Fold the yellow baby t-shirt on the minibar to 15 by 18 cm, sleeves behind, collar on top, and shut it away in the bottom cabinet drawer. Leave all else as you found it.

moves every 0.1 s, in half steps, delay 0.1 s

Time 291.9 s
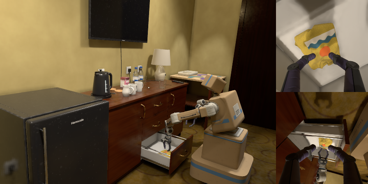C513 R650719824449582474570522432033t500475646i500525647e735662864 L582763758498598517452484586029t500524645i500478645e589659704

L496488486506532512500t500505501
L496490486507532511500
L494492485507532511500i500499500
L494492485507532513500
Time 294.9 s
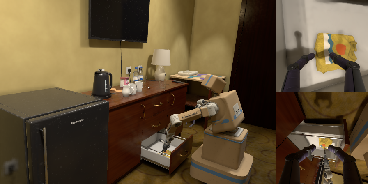C513 R650719824449582474570522432033t500475646i500525647e735662864 L573767746486592538561478576040t500529646i500472647e585658685

L500518503492500507500
L502520501496500505500
L500520500
L500522500
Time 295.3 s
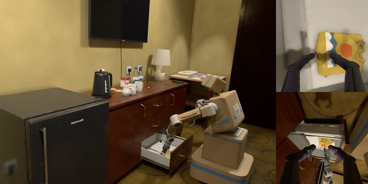C513 R650719824449582474570522432033t500475646i500525647e735662864 L573772746481593532562486577040t500529646i500472647e587661690

L500520500
L500516500
L500510500
L500504500
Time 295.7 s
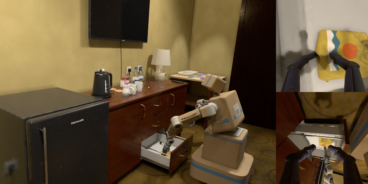C513 R650719824449582474570522432033t500475646i500525647e735662864 L573777747481593532562486577040t500529646i500472647e589665692

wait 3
L501498498
hold
L500500500
hold
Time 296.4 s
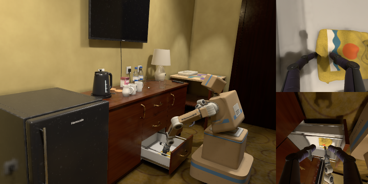C513 R650719824449582474570522432033t500475646i500525647e735662864 L572778746481593532562486577040t500529646i500472647e590665693

hold
Lt500499500
hold
Lt500495500i500505500
Lt500495500
Lt500495500i500505500
Lt500495500i500505500
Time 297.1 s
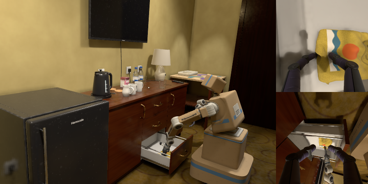C513 R650719824449582474570522432033t500475646i500525647e735662864 L572778747481593533562486577033t500525646i500475647e590666693

Lt500495500i500505500
Lt500495500i500505500
Lt500495500i500505500
Lt500495500i500505500
